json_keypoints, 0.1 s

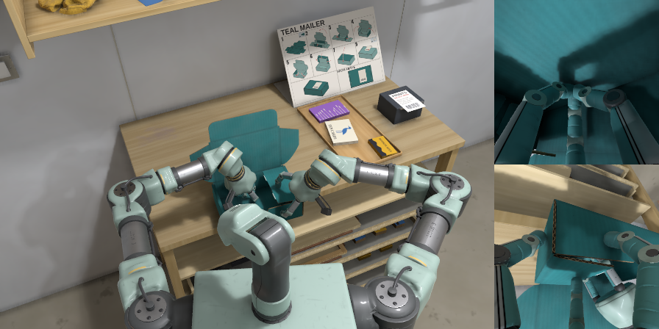R 526 -85 65, 36 39 -85, -22 92 32, 81, tips 0 -50 147, 40 23 147, -43 25 147. L 596 30 16, 27 -24 -93, -3 97 -26, 0, tips 0 1 144, 4 -7 145, -5 -6 147. Base. Camera -382 19 1061, 73 1 -68, -4 -100 -5
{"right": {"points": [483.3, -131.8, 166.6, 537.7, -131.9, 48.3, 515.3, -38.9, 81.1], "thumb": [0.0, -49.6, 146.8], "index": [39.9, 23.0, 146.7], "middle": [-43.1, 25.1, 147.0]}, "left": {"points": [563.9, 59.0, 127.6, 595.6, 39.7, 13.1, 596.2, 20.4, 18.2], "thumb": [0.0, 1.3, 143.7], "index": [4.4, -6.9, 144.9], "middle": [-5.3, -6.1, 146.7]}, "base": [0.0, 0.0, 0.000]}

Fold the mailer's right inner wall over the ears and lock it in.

{"right": {"points": [485.0, -133.0, 161.0, 540.5, -133.3, 44.4, 511.9, -45.4, 70.0], "thumb": [0.0, -50.2, 146.7], "index": [35.9, 20.1, 146.7], "middle": [-43.1, 25.1, 146.0]}, "left": {"points": [565.8, 57.7, 116.7, 596.1, 59.9, -3.5, 598.2, -0.6, 12.1], "thumb": [0.0, -23.2, 125.5], "index": [-28.0, 16.5, 113.7], "middle": [28.2, 16.8, 112.3]}}
